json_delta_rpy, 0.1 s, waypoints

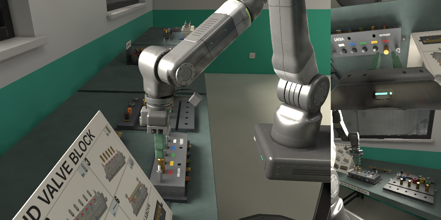R 489 272 933, 0 0 -100, 1 100 0, 31. Base. Camera 413 902 1316, 9 -91 -40, -100 -9 -1

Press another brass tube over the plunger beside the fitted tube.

{"arm": {"position": {"x": 5.0, "y": -58.7, "z": 24.8}, "rotation": {"roll": 0.5, "pitch": -0.3, "yaw": -0.1}}, "base": {"forward": 0.6, "left": -0.5, "turn_left": 0.0}}
